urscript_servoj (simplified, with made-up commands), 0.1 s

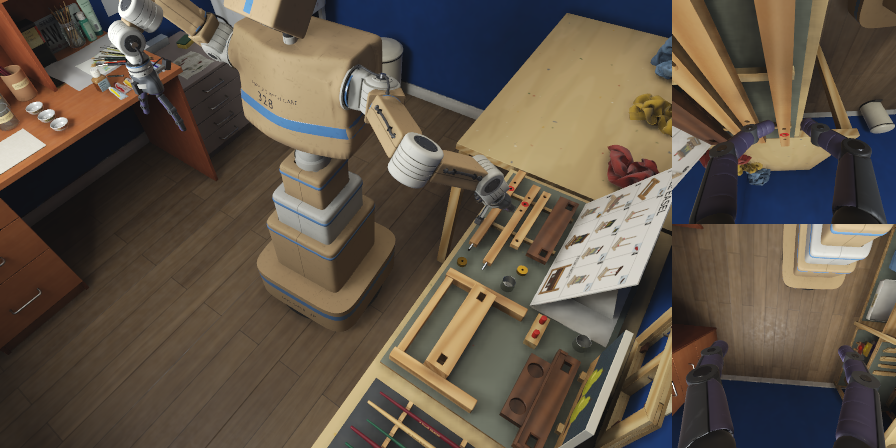R joints 155 25 -122 108 -74 52 74, 337 -231 332, 0 0 -100, 0 100 0, 126, tips 0 -74 146, 0 74 147. L joints 107 39 109 111 27 16 -157, -61 627 76, -57 3 -82, -6 -100 0, 30, tips 0 28 145, 0 -19 145. Torso joints 434. Base. Camera 871 766 1100, -48 -39 -79, -56 83 -6
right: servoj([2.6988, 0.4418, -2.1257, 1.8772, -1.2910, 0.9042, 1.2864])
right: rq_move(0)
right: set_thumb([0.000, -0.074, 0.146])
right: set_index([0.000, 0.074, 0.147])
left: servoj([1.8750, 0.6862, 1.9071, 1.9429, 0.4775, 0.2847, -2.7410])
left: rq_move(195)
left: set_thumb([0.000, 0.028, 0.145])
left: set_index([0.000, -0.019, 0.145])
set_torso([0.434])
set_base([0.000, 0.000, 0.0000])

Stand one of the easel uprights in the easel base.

left: servoj([1.8742, 0.6866, 1.9095, 1.9375, 0.4769, 0.2884, -2.7377])
left: rq_move(237)
left: set_thumb([0.000, 0.013, 0.141])
left: set_index([0.000, -0.003, 0.139])
